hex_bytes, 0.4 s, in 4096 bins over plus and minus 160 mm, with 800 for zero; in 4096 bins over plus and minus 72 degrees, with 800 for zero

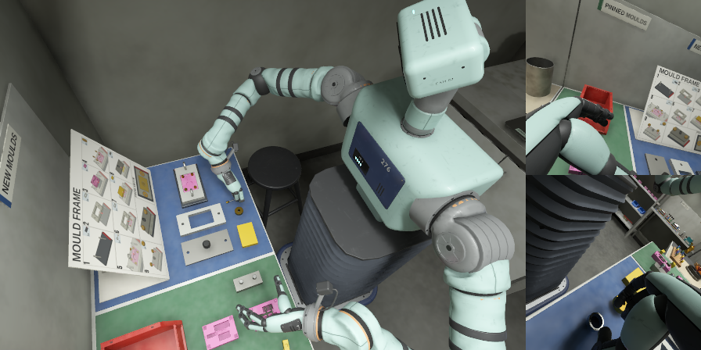R -55 853 531, 6 100 3, 53 0 -85, 18, tips 14 18 90, 14 61 91, 5 36 62. L 21 654 159, -49 44 75, 79 -15 60, 81, tips 13 10 103, 18 -89 104, 3 -89 105. Base. Camera 1682, 4 81 59, 100 -4 0

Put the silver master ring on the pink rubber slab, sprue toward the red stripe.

80E81294B8097A77DCD5280182F8008017D2801800800800800800800800800800000800800800800800800800800800800800800
